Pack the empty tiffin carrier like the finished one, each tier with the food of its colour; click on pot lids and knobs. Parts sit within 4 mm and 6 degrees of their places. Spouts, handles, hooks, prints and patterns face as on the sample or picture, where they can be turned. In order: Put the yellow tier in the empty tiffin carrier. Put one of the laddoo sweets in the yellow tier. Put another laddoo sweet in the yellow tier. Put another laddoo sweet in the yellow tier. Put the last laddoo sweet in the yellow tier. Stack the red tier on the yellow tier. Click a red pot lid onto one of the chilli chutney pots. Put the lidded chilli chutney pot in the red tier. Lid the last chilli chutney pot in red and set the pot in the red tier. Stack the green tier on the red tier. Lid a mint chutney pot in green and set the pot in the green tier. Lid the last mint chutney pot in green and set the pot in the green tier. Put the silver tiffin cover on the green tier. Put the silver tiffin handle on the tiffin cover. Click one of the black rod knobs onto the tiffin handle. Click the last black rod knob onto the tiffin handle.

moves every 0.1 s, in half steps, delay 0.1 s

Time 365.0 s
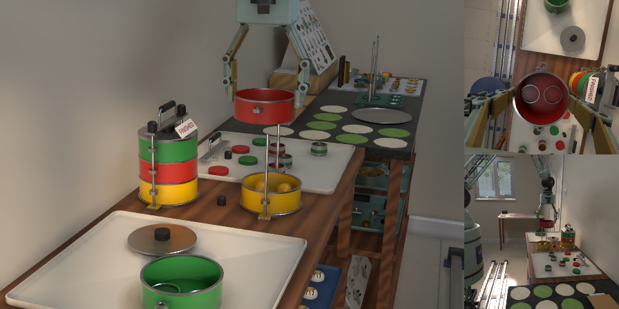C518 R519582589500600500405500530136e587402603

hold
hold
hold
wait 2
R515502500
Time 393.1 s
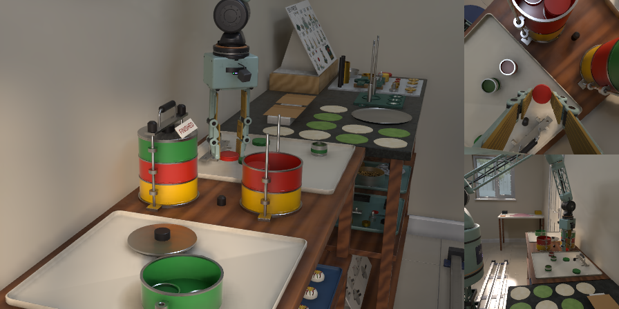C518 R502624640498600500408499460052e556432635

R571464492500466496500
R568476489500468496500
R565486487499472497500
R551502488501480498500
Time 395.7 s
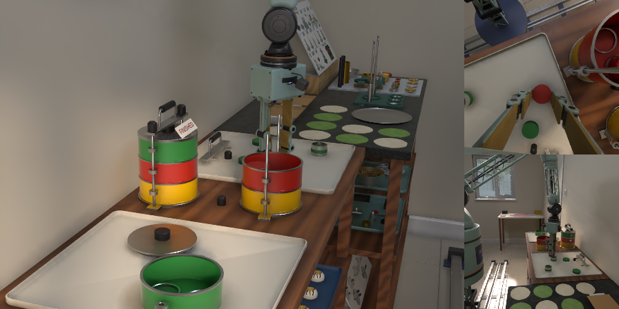C518 R529632636500600500425500433052e556433634

hold
hold
R500496500
R503474497500498500500
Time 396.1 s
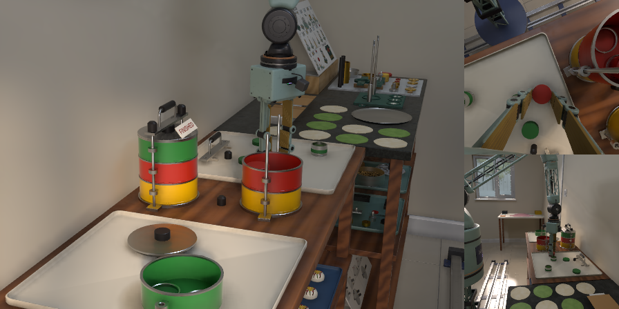C518 R529632636500600500425500433052e556433634

R519446487500490500500
R536426472500484500500
R553426455500476500500
R560432443501470498500
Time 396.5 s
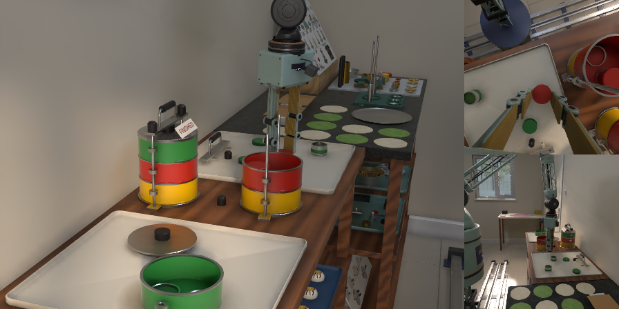C518 R536619630498600500433499426052e566420629

R557442431502468496500
R549446419500468496500
R532452409498470495500
R510458404497470497500
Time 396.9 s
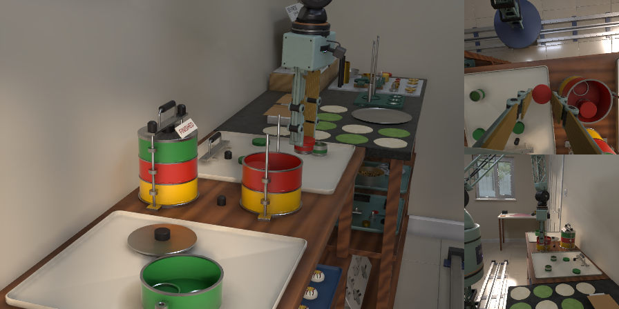C518 R546608614498600501452500412052e577409615

R485466401497468497500
R461474404497468497500
R444484414496472498500
R438494429496476500500
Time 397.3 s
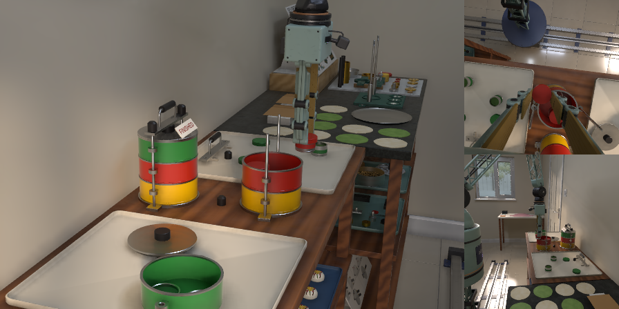C518 R540602595501600501472502404052e581407602

R448506451497484501500
R463512470
R480512487497498503500
hold
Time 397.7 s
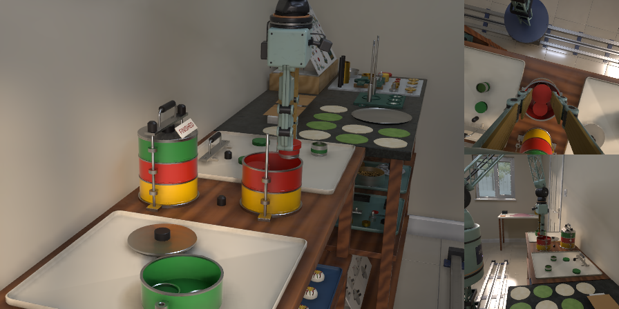C518 R531603588501600501479501402052e577411598

hold
hold
hold
hold
hold
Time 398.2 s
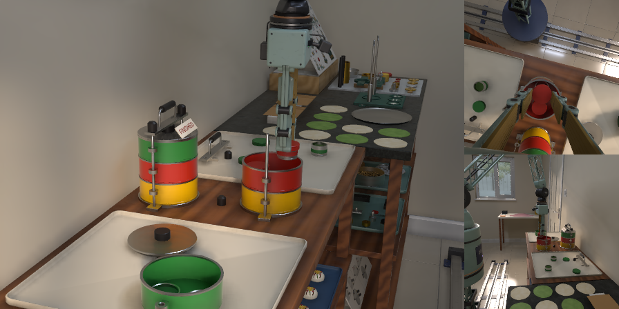C518 R531603588500600500480500402052e578411598

R500516500
R500534500
R500550500
R500550500
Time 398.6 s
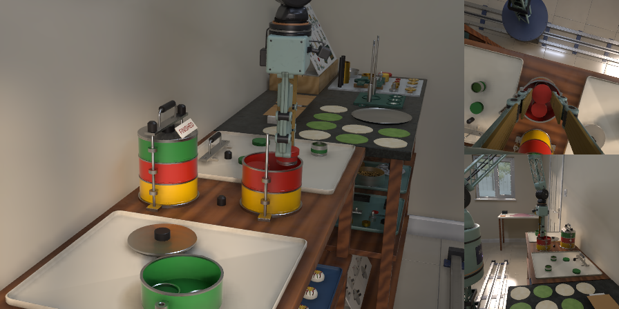C518 R531610588500600500480500402052e573415597

R500540500
R500530500
R500520500
R500518500
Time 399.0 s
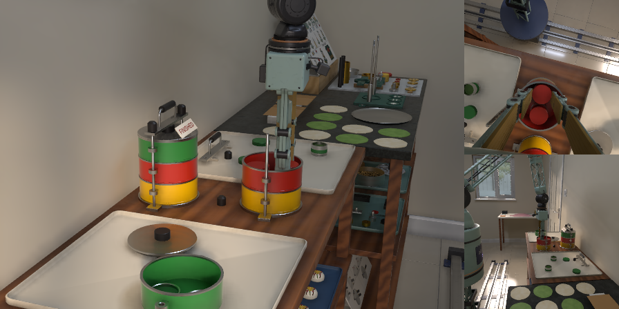C518 R531617588500600500480500402052e569420596

hold
hold
hold
hold
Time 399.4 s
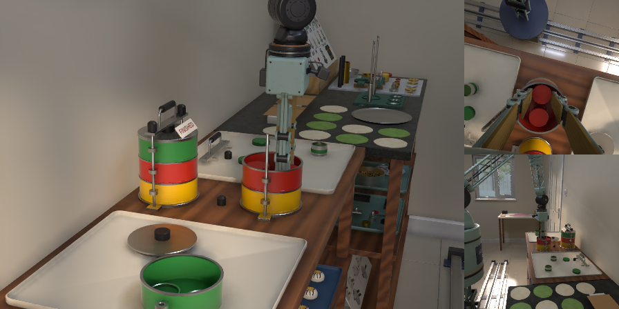C518 R531618588500600500480500402052e568421596

R500500500500500500510
R500500500500500500506
hold
hold
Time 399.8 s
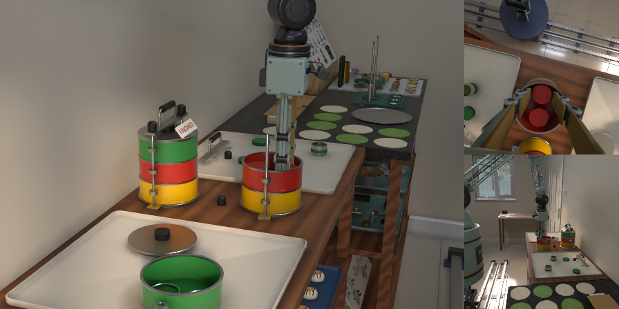C518 R531618588500600500480500402062e568421596

hold
hold
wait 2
R500482500
R501460498
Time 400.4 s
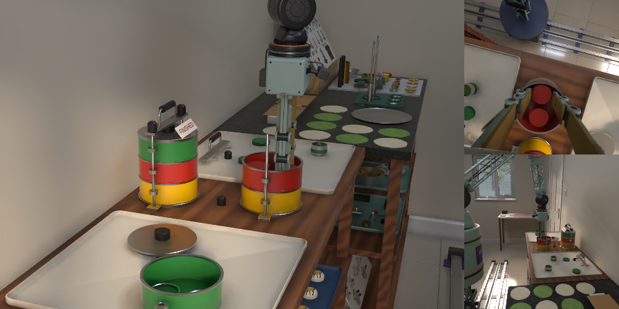C518 R531617588500600500480500402059e569420596

R500430496500498500500
R499414487500494500500
R494406469500484500500
R489410447501474498500
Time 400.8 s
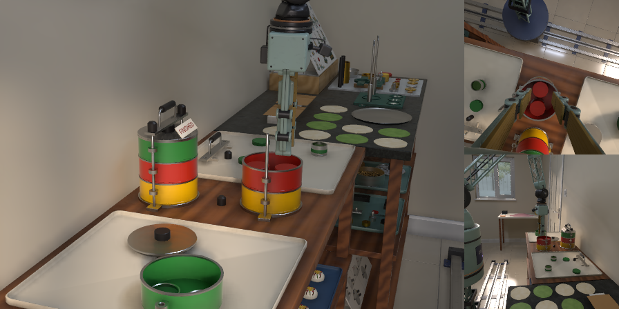C518 R531603586499600500483499402058e577412597

R479426425501468498500
R474444410501466498500
R469466401501464498500
R465482397498464499540
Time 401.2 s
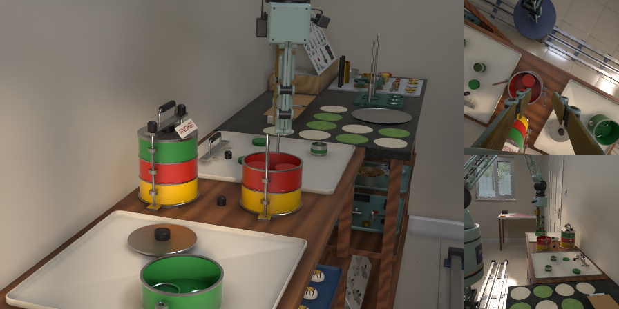C518 R526587567500600501509501400058e588404588

R461496395498464499540
R458506396498464499540
R455516395497464501540
R456524397497464501540
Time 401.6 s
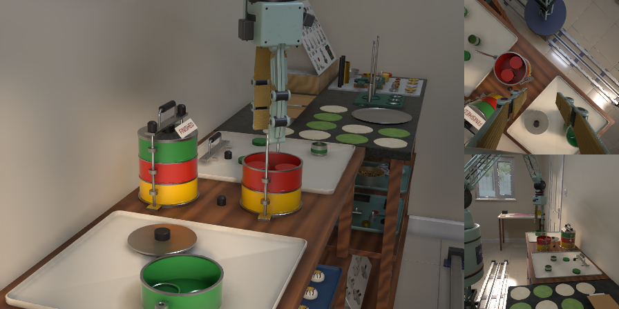C518 R517588546501600502534501406096e584412576

R454530401497464503540
R453536403495464502540
R452540406495464502529
R451542408497464503500
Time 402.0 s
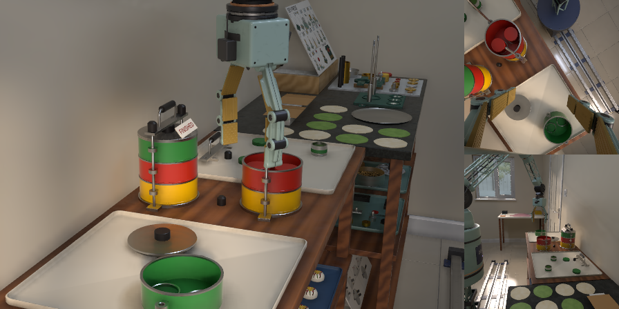C518 R508594526501600501558500418153e578424563

R451546408497464503500
R450548410497466503500
R448552414497466503500
R450556415497464503500
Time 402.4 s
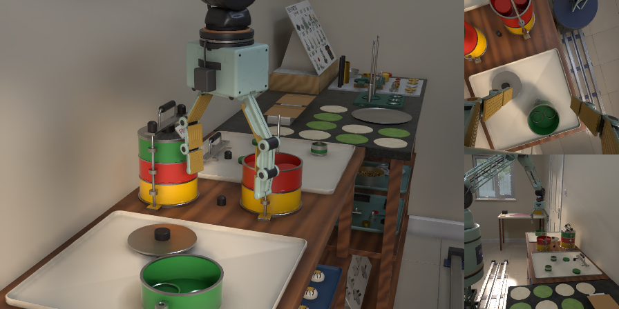C518 R497604507502600502576500436153e571440552

R449558416496464505500
R449560418496466505500
R450560425496474505500
R455560434496480505500
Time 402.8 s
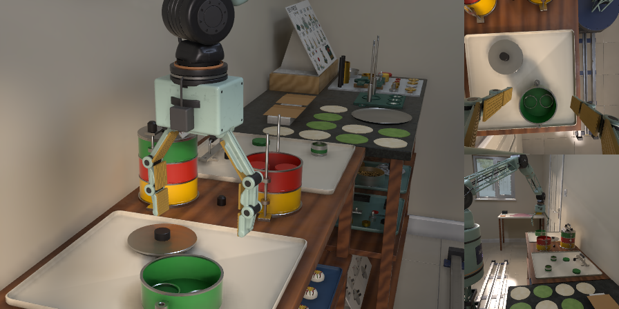C518 R488614492502600502589499454153e566455544

R467548451
R479536469496496505500
R489520486
R495508496497500503500
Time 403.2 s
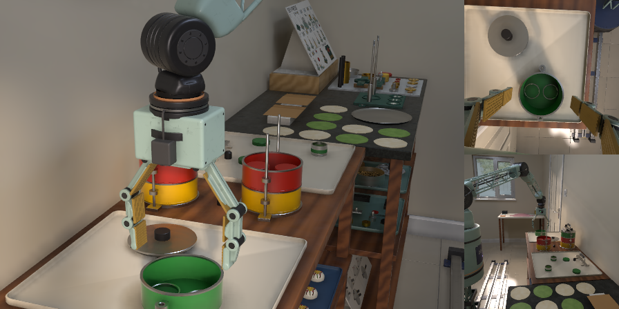C518 R482623483501600501592500460153e562471537

hold
hold
hold
hold
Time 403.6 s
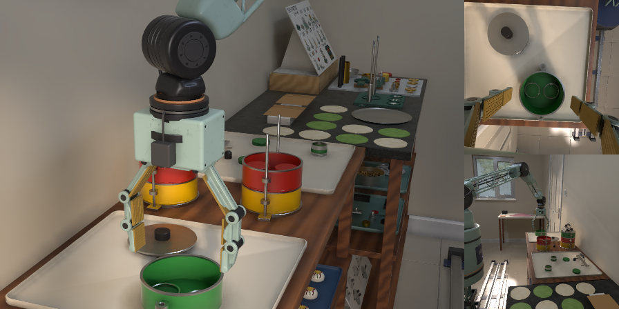C518 R482623483500600500592500460153e562471537

hold
R500512500
R500526500
R502540501
R502544501
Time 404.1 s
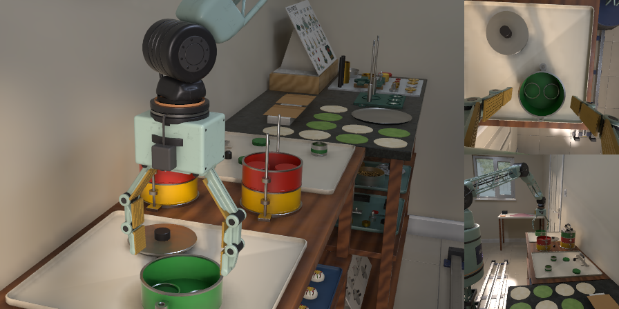C518 R482627483500600500592500460153e561474537

R500538500
R500530500
R500516500
hold
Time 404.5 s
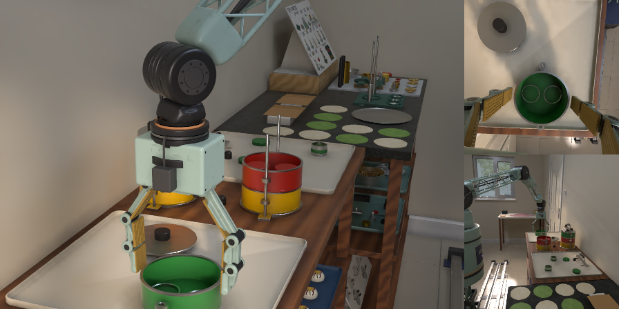C518 R482633483500600500592500460153e560478536

hold
R500498500500500500474
R500500500
hold
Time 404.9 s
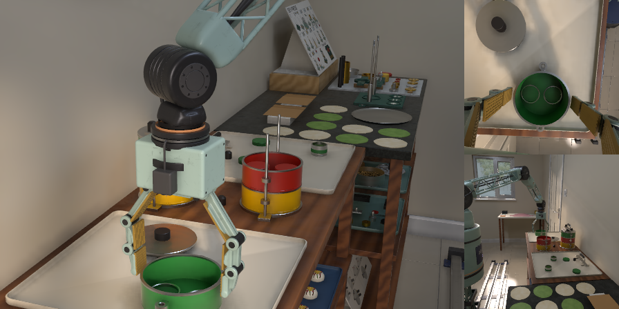C518 R482634483500600500592500460149e560478536

hold
hold
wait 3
R499482502
R502462505
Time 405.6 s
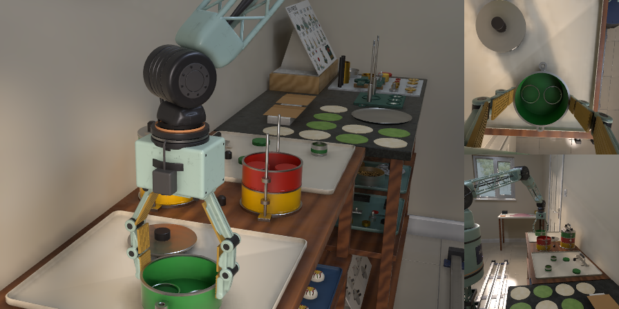C518 R482634483500600500592500460136e560478536

R507434518
R514420532500498500500
R520412548
R527414562501498498500
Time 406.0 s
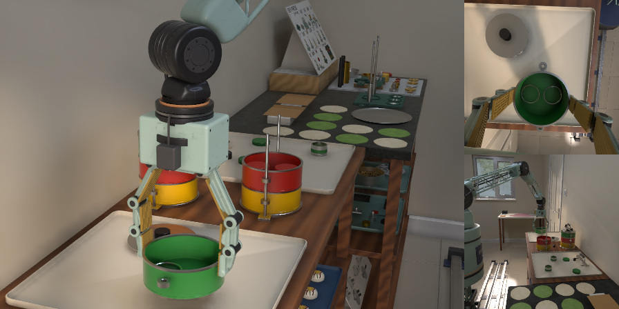C518 R483623487499600500592501461136e562466539

R529422572502498496500
R531426577
R532432580502498495500
R535438583504496495500
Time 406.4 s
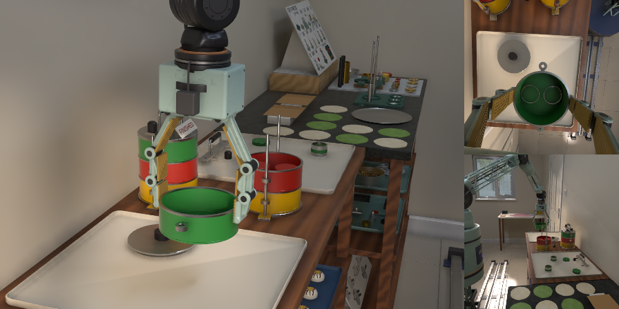C518 R490604503498600498592501462136e569441552

R536442588
R536446588503498497500
R537450590
R538452593504496495500
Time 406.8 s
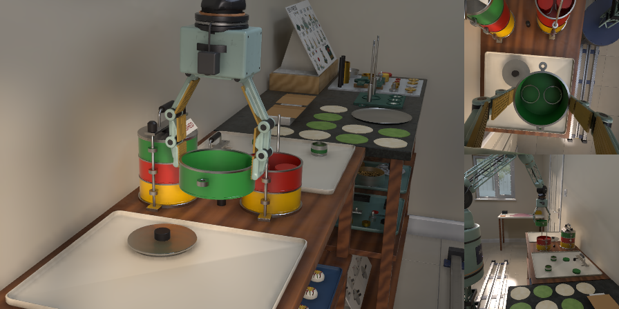C518 R497594518498600499593501464136e574429561

R538456593
R539460596
R539464596502498496500
R540468598502496496500
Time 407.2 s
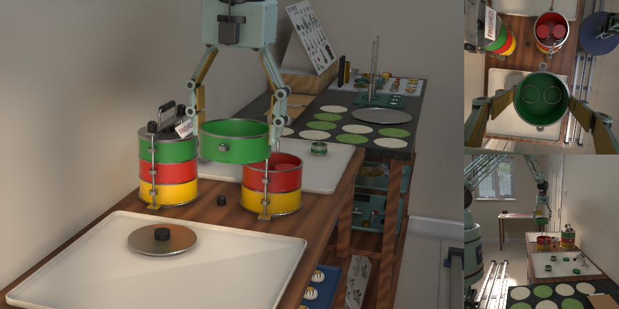C518 R505584540499600499594501466136e582413577

R539474600503496497500
R539480600
R541486601503498497500
R541492601
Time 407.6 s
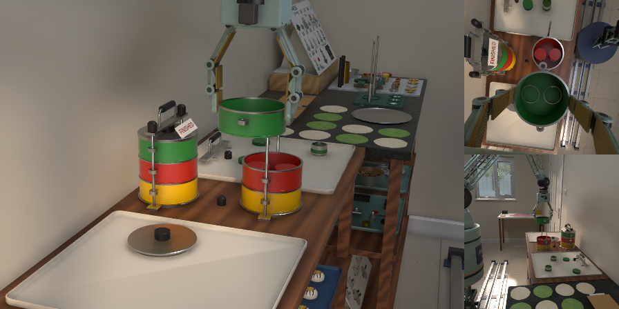C518 R513579558499600499595501468136e587406586

R539502596503498497500
R533510584503498497500
R523520561
R514522537
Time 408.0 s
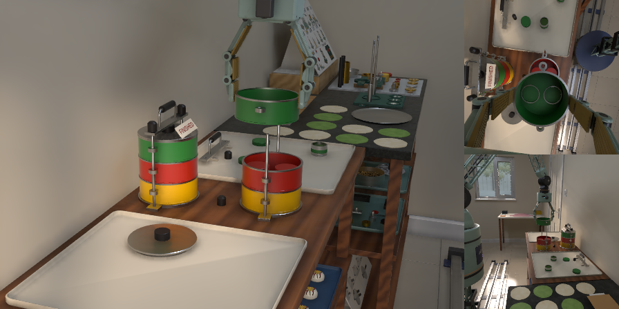C518 R521579578499600498595501470136e590400597

R506514516
hold
hold
hold
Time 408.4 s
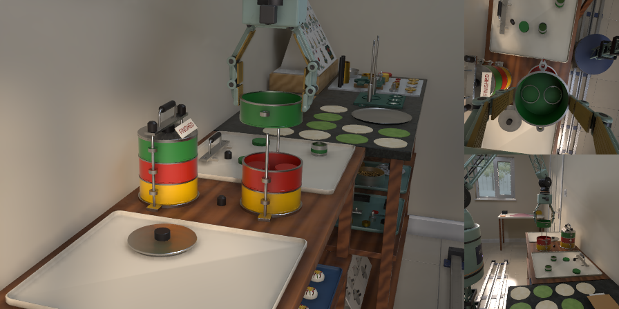C518 R523582583500600500595500469136e589401599

hold
R500500500
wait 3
R505500518
R511504533
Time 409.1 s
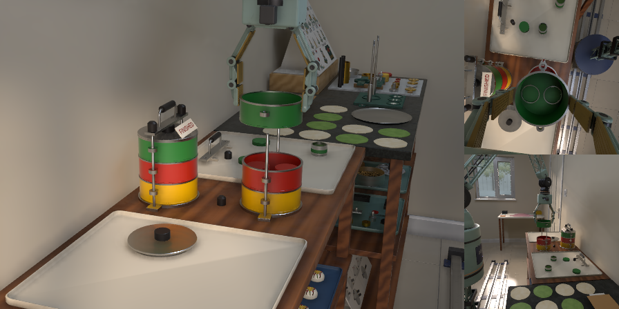C518 R523582583500600500595500470136e589401599

R511516533
R507528523
R504540511
R501542503
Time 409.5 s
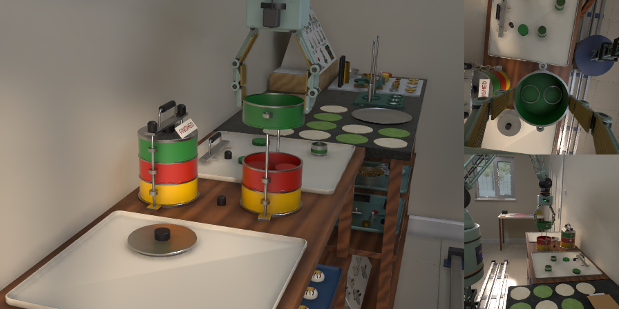C518 R525587589500600499595500469136e585403602

R500534500
R500526500
R500520500
R500518500
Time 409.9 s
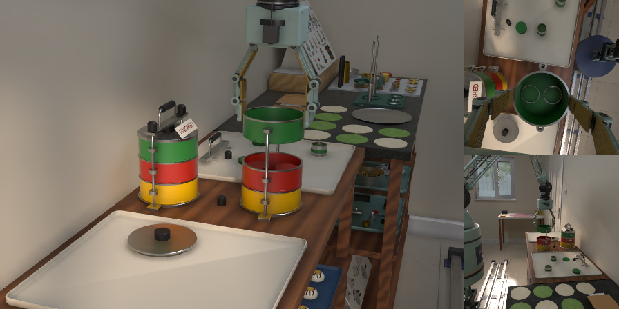C518 R525593589500600500595500470136e582406601

R500512500
hold
hold
hold
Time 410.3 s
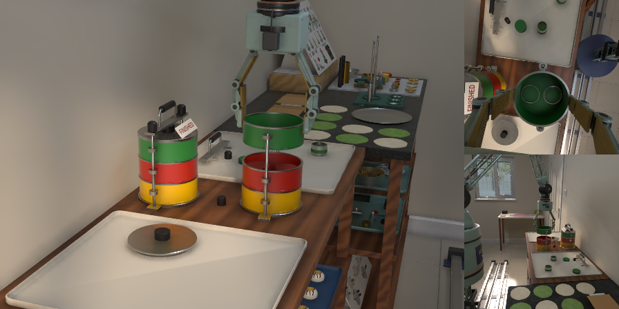C518 R525596589500600500595500470136e580408601

R500518500
R500536500
R498548499
R500542500
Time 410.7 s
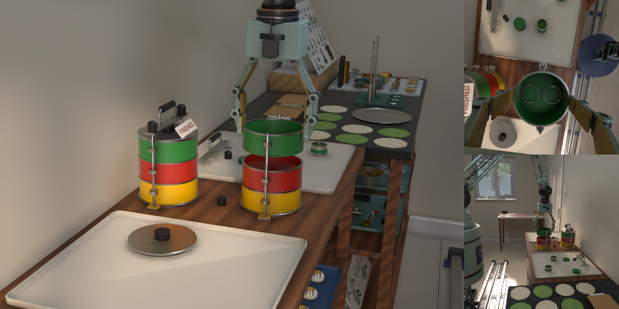C518 R525601589500600500595500470136e577411600

R500534500
R500524500
hold
hold
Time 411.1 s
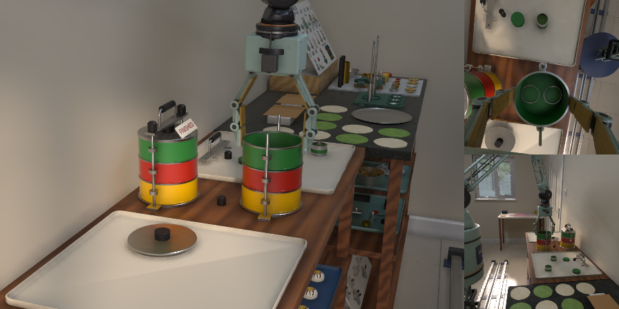C518 R525608589500600500595500470136e572416599

R500500500
hold
R500500500500500500514
hold
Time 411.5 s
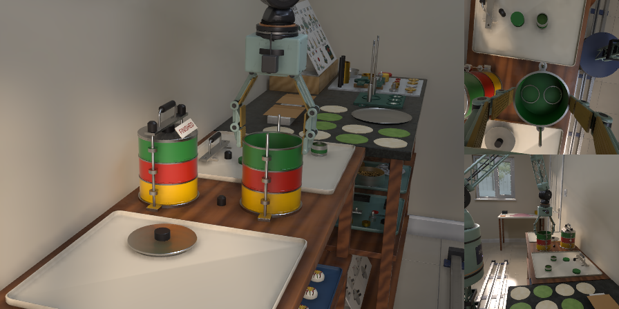C518 R525608589500600500595500470136e572416599

hold
hold
hold
hold
R500484500
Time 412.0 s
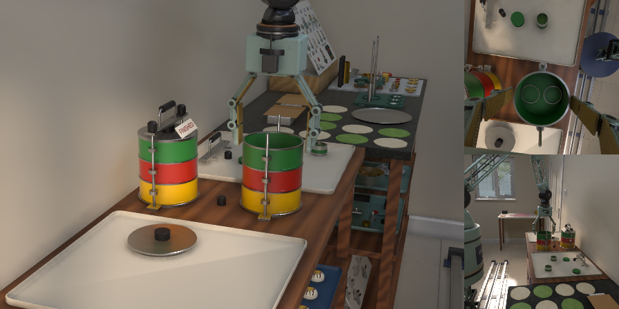C518 R525608589500600500595500470150e572416599

R500466504
R504460521
R505468539
R507482569
